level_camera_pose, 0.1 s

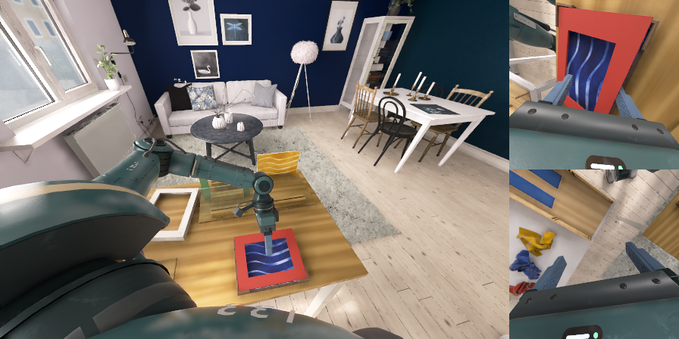R 503 217 -46, 0 100 0, -82 0 57, 110. L 38 541 298, 8 91 -42, -16 42 89, 76. Base. Head 35 38. Camera 583, 0 61 79, 100 0 0
R626554238500600500418500557110 L509635325508591458484542589076 B500500500 E500500

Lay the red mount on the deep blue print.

L509636327508591459484542589076
